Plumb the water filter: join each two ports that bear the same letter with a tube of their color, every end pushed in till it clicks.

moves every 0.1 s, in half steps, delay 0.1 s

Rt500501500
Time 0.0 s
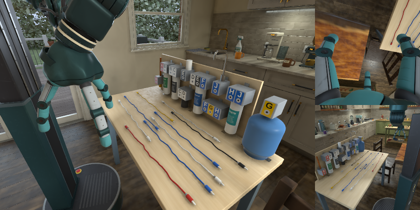C528 R462548317500600500597500523148t500416653i573542653m427542653e436492371

Rt500508501
Rt500527506
Rt500543506
Rt500544503
Rt500547493
Rt500547483
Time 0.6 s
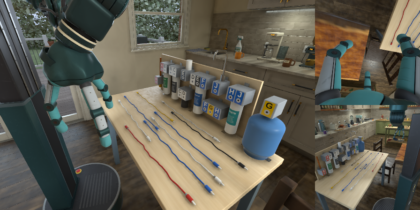C528 R462548317500600500597500523120t500463659i573542653m427542653e436492371

Rt500543476
Rt500537468
Rt500529463
hold
hold
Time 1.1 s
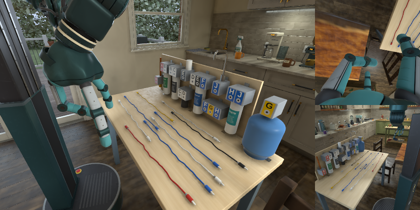C528 R462548317500600500597500523112t500525616i573542653m427542653e436492371

Rt500501499i494497500m506497500
Rt500500499i484491504m516491504
Ri471483506m529483506
Rt500500496i471483503m529483503
Ri471483500m529483500
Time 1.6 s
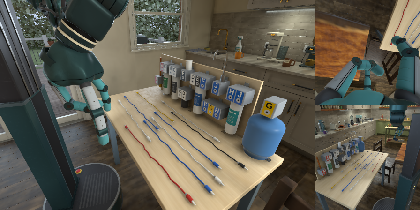C528 R462548317500600500597500523085t500529607i553531657m447531657e436492371

Ri471484496m529484496
Ri476486495m524486495
hold
hold
Rt500500501
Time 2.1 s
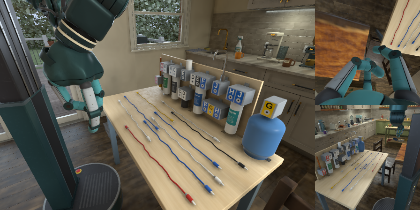C528 R462548317500600500597500523029t500529605i517510653m483510653e436492371

hold
Rt500500501
R499504502500498500500
R501528511501490498500t500500501
R501558521503480497500
R501582535504470493500
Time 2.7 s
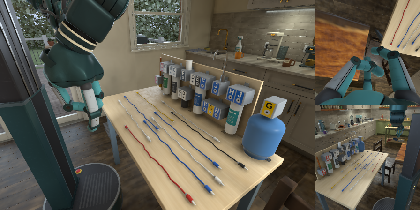C528 R462553319501600501596499529027t500529607i516509652m484509652e435500373

R500590548504464491500
R494590563506460491500
R491582572506460491500
R488574584506462491500
R484568591507462489500
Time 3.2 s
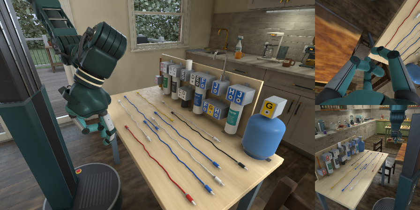C528 R461573333507600507582490556027t500529607i516509652m484509652e426528388

R483562597507462489500
R482556601509462490500
R483554603510464492500
R482554601510464492500
R482552601511466490500
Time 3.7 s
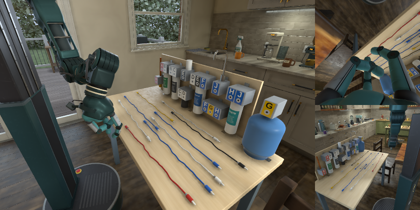C528 R456590361511598518555479581027t500529607i516509652m484509652e412547407

R479550602513466491500
R477550604515468491500
R475550603516470494500
R473548603518470494500
R473546603518470494500
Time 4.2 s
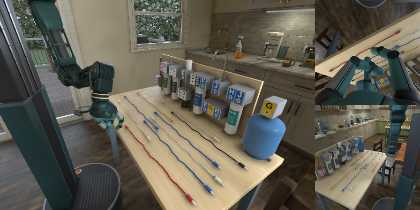C528 R450603388510594533529465589027t500529607i516509652m484509652e397554423

R473544604520472495500
R473544603520474495500
R473544603519472497500
R473544604519472499500
R473544604519472499500
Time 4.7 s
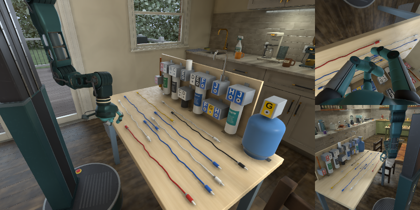C528 R443613413503587549507451587027t500529607i516509652m484509652e384556432

R473544603519474499500
R473544603521474499500
R473544603520474501500
R475542597518474503500
R478536585516478502500
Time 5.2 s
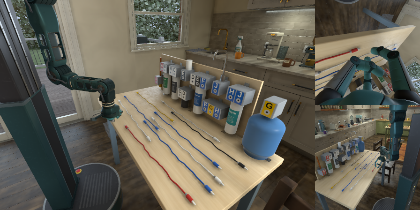C528 R436624440489578562488437577027t500529607i516509652m484509652e377556435

R484528568514482502500
R487522550510488503500
R494512530506492502500
hold
R500500500
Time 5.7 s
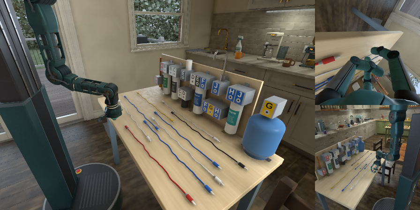C528 R432630454479572567480430569027t500529607i516509652m484509652e378556434

hold
hold
B500500495
B501500487
B502500476
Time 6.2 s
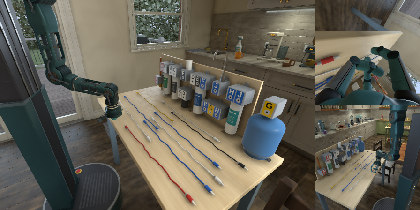C528 R432630453481572567480430569027t500529607i516509652m484509652e378556434

B502500467
B503500457
R501500498 B503500449
R501500498500502500500 B504500441
B504500435
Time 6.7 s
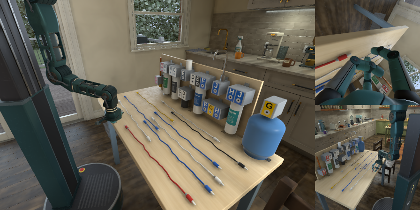C528 R437630441492572569492430571027t500529607i516509652m484509652e380556431

B505500428
B505500423
B506500419
B506500417
B506500415
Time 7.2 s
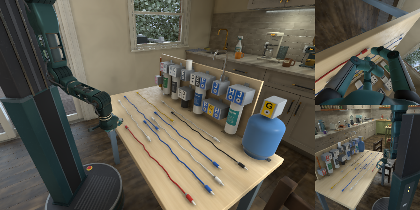C528 R440630421511572569512430571027t500529607i516509652m484509652e382556427

B505500413
B505499414
B506499416
B506500419
B505500423
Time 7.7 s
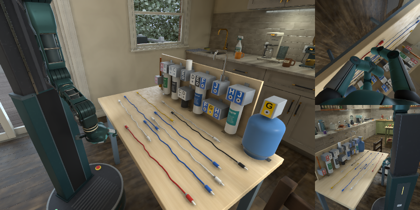C528 R438630400529572563531430565027t500529607i516509652m484509652e384556421

B505500428
B505500434
B504500441
B503500449
B503500458
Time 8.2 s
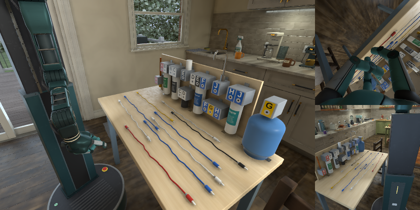C528 R431630383544572554545430556027t500529607i516509652m484509652e384556417

B503500467
B502500477
B501500487
R501500502 B503500495
B513500500
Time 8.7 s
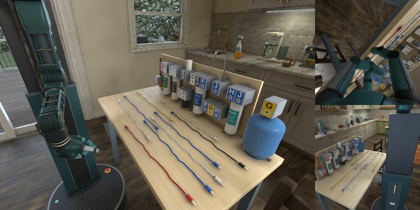C528 R427630377548572550550430551027t500529607i516509652m484509652e383556415

B529500501
B544500500
B553500499
B555500499
R503500497500498500500 B550500500
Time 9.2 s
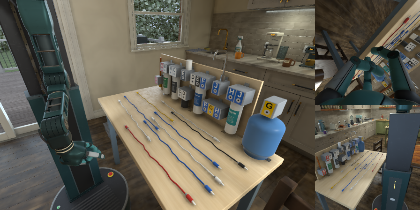C528 R440630364548572550550430551027t500529607i516509652m484509652e398556400

R497498503 B538500500
B520500500
B506500502
B499500507
B499500516
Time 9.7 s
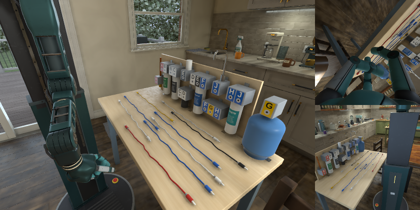C528 R450630354548572551550430552027t500529607i516509652m484509652e405556392

B500500525
B502500534
B503500540
R502500501 B503500547
B502500553
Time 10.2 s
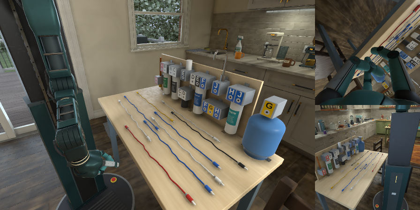C528 R455630360542572555544430557027t500529607i516509652m484509652e407556393

B503500559
B503500565
B504500570
B503500575
B504500578
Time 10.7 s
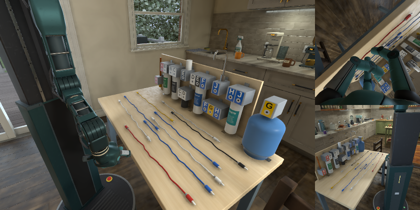C528 R464630374529572563530430565027t500529607i516509652m484509652e410556395

B504500582
B504500585
B504500587
B504500588
B505500589
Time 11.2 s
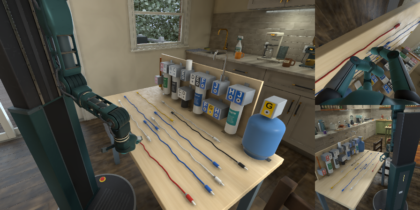C528 R471630395509572569509430571027t500529607i516509652m484509652e413556399

B504500589
R499500502 B504500588
B504500586
B505500583
B504500579
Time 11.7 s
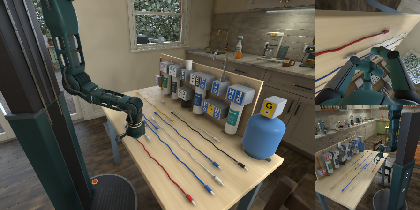C528 R471630418487572568487430571027t500529607i516509652m484509652e415556404

B504500576
B503500572
B503500567
B503500560
B503500554
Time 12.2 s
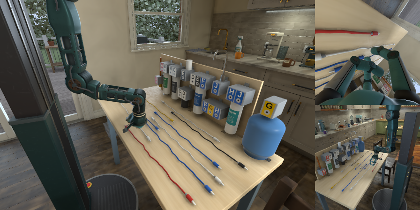C528 R466630436470572563469430565027t500529607i516509652m484509652e415556408

R501500498 B503500547
B502500541
B502500533
B501500525
B501500517
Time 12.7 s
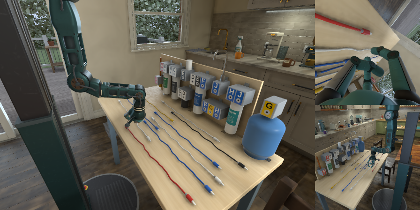C528 R461630446461572557460430559027t500529607i516509652m484509652e415556411

R502500499 B501500509
hold
hold
R500500500
hold
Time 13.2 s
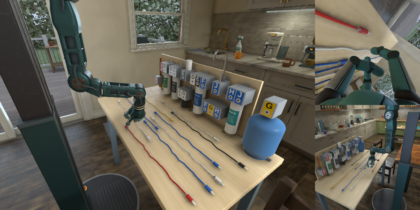C528 R460630448459572557458430558027t500529607i516509652m484509652e415556411

hold
hold
hold
hold
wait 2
R487498480
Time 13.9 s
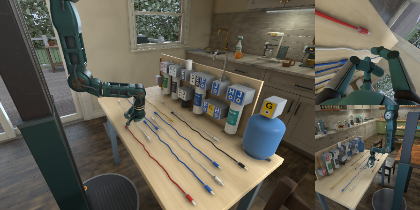C528 R460630447459572557458430558027t500529607i516509652m484509652e415556411

R475498462
R472500456
R483502462
R492502477
R497502489
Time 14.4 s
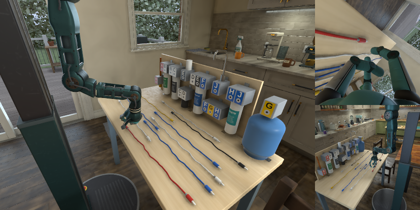C528 R455630439460572557458430558027t500529607i516509652m484509652e409556411

hold
R500500500
hold
R500498500500502500500
hold
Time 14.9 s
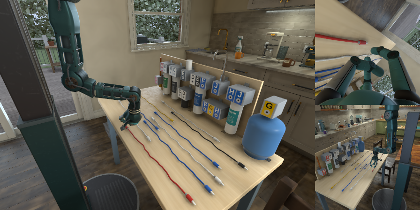C528 R455630438459572557458430558027t500529607i516509652m484509652e409556411

R500500500
R499504502
R497522505
R493540511
R491550512
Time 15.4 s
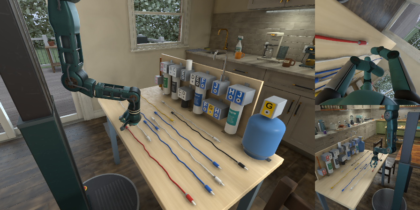C528 R455633439460572557459430559027t500529607i516509652m484509652e409556411

R494550509
R497542505
R499532504
R498518501
R500506500
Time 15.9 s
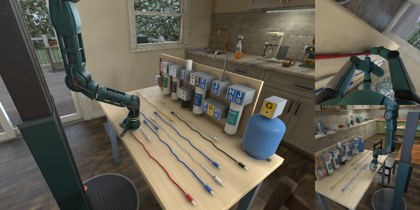C528 R453643441460571557459430558027t500529607i516509652m484509652e413556411

hold
hold
Ri482490492m518490492
Ri481489490m519489490
Ri478488487m522488487
